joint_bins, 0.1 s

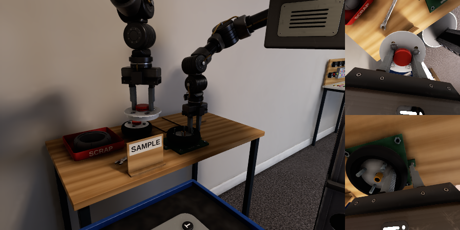R joints 72 -2 -120 77 -58 -11 6, 449 -23 891, 0 0 -100, -26 -96 0, 36. L joints 91 45 -110 118 -72 -8 98, 438 303 1069, 0 -1 -100, -89 -45 0, 44. Torso joints 946. Base. Camera -46 770 1255, 59 -75 -30, -79 -62 1

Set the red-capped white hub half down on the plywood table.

131 129 130 133 125 128 131 84 128 128 128 128 128 128 128 79 128 128 128 128
